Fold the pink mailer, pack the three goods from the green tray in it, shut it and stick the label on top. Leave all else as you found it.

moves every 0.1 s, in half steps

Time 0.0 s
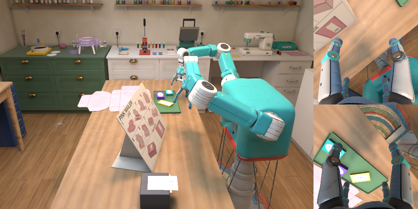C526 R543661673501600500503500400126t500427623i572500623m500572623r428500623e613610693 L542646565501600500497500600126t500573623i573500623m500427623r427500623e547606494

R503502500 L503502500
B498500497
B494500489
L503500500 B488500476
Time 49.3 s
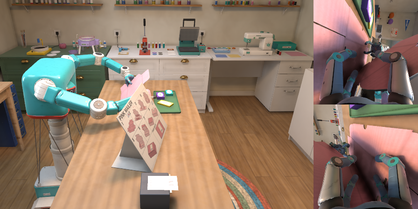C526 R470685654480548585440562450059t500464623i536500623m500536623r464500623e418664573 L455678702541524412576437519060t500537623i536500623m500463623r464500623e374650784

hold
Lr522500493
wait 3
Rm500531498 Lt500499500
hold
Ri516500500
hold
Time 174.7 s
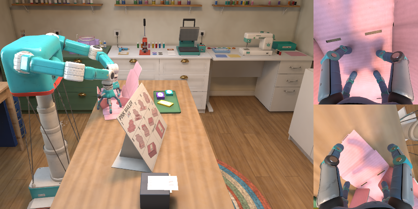C526 R425681614500600500474499597126t500430623i569500623m500569623r430500623e405604554 L421690675498600500566501575066t500539622i549500623m500460622r464500621e389626733

R503508457502524501500
R515504481513510506500
R528498510527496511500
R535496520536492513500
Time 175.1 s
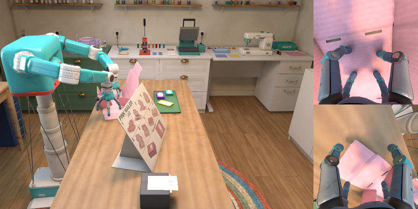C526 R426680610497599511483488598126t500430623i569500623m500569623r430500623e401604546 L421690675498600500566501575066t500539622i549500623m500460622r464500621e389626733

R538498520538492513500
R539496518537490511500
R539496521538490510500e479504463
R539498521537492509500e479510465
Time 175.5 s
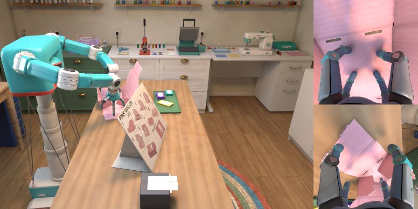C526 R432678615487591539478459589126t500430623i569500623m500569623r430500623e400610544 L421690675498600500566501575066t500539622i549500623m500460622r464500621e389626733

R538498520537492509500e478518467
R541498519537492509500
R543500516535494507500
R534504509523498503500
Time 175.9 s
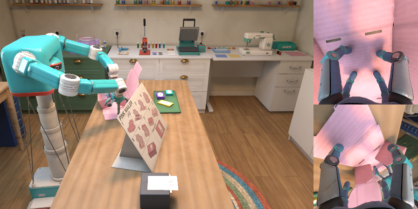C526 R437676619479576561476436573126t500430623i569500623m500569623r430500623e399619547 L421690675498600500566501575066t500539622i549500623m500460622r464500621e389626733

hold
hold
R518508496
Rt500506500i507500498m500508498r492500498
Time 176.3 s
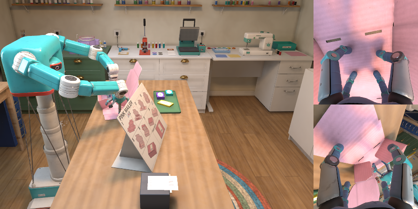C526 R438675620479574564476433570126t500430623i569500623m500569623r430500623e399620547 L421690675498600500566501575066t500539622i549500623m500460622r464500621e389626733

Rt500516503i516500493m500510497r483500492
Rt500533505i520500489m500509497r480500489
Rt500533503i520500488m500505498r480500488
Rt500525499i516500488r484500488
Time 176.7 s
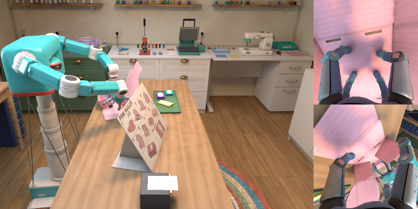C526 R438675620480574564476433570107t500458628i587500615m500579620r412500614e399620547 L421690675498600500566501575066t500539622i549500623m500460622r464500621e389626733

Rt500513497m500501499r490500492
Rt500508497i506500495
Rt500508496
Rt500505497
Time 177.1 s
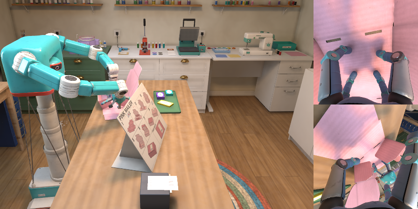C526 R438675620480574564476433570093t500473624i598500606m500579620r402500607e399620547 L421690675498600500566501575066t500539622i549500623m500460622r464500621e389626733

Rt500502499
hold
hold
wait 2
R515508497499500502500
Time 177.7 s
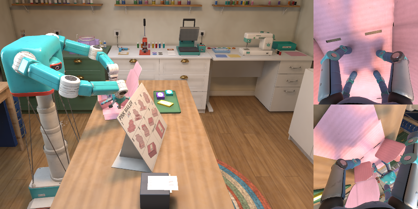C526 R438675620480574564476433570091t500475623i599500606m500580620r402500606e399620547 L421690675498600500566501575066t500539622i549500623m500460622r464500621e389626733

hold
hold
hold
R517520511506498502500
R518532522513496506500
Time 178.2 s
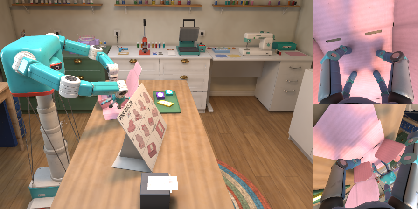C526 R437676621478573565476432569091t500475623i599500606m500580620r402500606e399622548 L421690675498600500566501575066t500539622i549500623m500460622r464500621e389626733

R520538526515496507500
R523538526512498507500
R522536527508500503500
R520530529503502502500
